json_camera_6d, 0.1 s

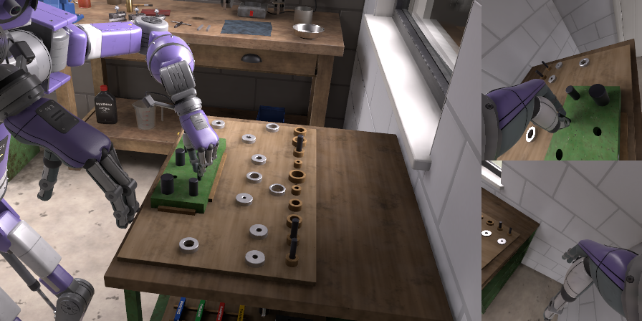R -194 50 611, -4 86 51, 97 15 -17, 96, tips 15 -12 123, 21 106 124, 4 106 125, -13 107 122. L -100 21 1162, -2 83 55, -61 -45 66, 0, tips 16 -36 125, 16 -57 126, 7 -45 62, -10 -43 56. Base. Camera 690, 4 -86 -51
{"right": {"position": [-0.194, 0.050, 0.611], "rotation": [0.224, -0.494, 0.840, 0.974, 0.151, -0.170], "gripper": 0.096, "thumb": [0.015, -0.012, 0.123], "index": [0.021, 0.106, 0.124], "middle": [0.004, 0.106, 0.125], "ring": [-0.013, 0.107, 0.122]}, "left": {"position": [-0.100, 0.021, 1.162], "rotation": [-0.795, 0.322, -0.514, -0.607, -0.448, 0.657], "gripper": 0.000, "thumb": [0.016, -0.036, 0.125], "index": [0.016, -0.057, 0.126], "middle": [0.007, -0.045, 0.062], "ring": [-0.010, -0.043, 0.056]}, "base": [0.000, 0.000, 0.000]}

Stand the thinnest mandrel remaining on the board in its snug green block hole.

{"right": {"position": [-0.194, 0.050, 0.611], "rotation": [0.224, -0.494, 0.840, 0.974, 0.151, -0.170], "gripper": 0.096, "thumb": [0.015, -0.012, 0.123], "index": [0.021, 0.106, 0.124], "middle": [0.004, 0.106, 0.125], "ring": [-0.013, 0.107, 0.122]}, "left": {"position": [-0.100, 0.026, 1.165], "rotation": [-0.795, 0.322, -0.514, -0.607, -0.447, 0.658], "gripper": 0.001, "thumb": [0.016, -0.034, 0.125], "index": [0.016, -0.059, 0.126], "middle": [0.007, -0.045, 0.062], "ring": [-0.010, -0.043, 0.056]}, "base": [0.000, 0.000, 0.000]}
